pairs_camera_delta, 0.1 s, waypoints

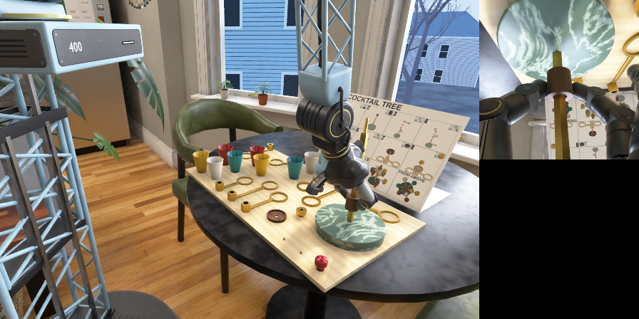R 285 96 771, 44 64 63, -47 -43 77, 26, tips 0 -26 175, 30 95 176, 0 24 177, -30 94 176. Base. Camera 513, -1 -91 -41

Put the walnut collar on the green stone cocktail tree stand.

position x=+0 y=+35 z=+16 rotation rx=+0.3 ry=+0.4 rz=-0.7 grip=-15 thumb thumb_x=+0 thumb_y=+15 thumb_z=-5 index index_x=+0 index_y=+1 index_z=+0 middle middle_x=+0 middle_y=-20 middle_z=-7 ring ring_x=+0 ring_y=+1 ring_z=+0 | base forward=+0 left=+0 turn_left=+0.0
